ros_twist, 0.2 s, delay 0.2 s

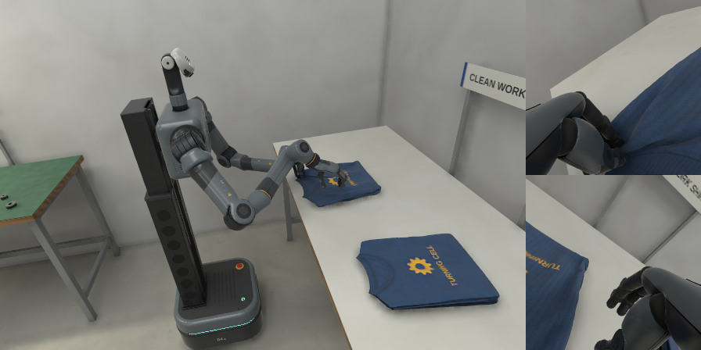R 610 -183 931, 14 -2 -99, 98 -17 14, 44, tips 17 16 124, 26 77 125, 6 77 125, -15 77 121. L 550 109 824, 22 2 -98, -29 -95 -8, 1, tips 17 -34 125, 24 -52 125, 6 -52 125, -13 -47 121. Base. Camera 246 -1249 1655, 7 86 -51, 98 -14 -11

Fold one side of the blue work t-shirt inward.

right_twist: {linear: {x: 0.000, y: 0.000, z: 0.000}, angular: {x: 0.00, y: 0.00, z: 0.00}}
right_gripper: {position: 0.044}
right_thumb: {thumb_x: 0.000, thumb_y: 0.000, thumb_z: 0.000}
right_index: {index_x: 0.000, index_y: 0.000, index_z: 0.000}
right_middle: {middle_x: 0.000, middle_y: 0.000, middle_z: 0.000}
right_ring: {ring_x: 0.000, ring_y: 0.000, ring_z: 0.000}
left_twist: {linear: {x: 0.010, y: 0.002, z: 0.039}, angular: {x: 0.00, y: 0.03, z: -0.04}}
left_gripper: {position: 0.000}
left_thumb: {thumb_x: 0.000, thumb_y: 0.000, thumb_z: 0.000}
left_index: {index_x: 0.000, index_y: 0.000, index_z: 0.000}
left_middle: {middle_x: 0.000, middle_y: 0.000, middle_z: 0.000}
left_ring: {ring_x: 0.000, ring_y: 0.000, ring_z: 0.000}
cmd_vel: {linear: {x: 0.000, y: 0.000}, angular: {z: 0.00}}
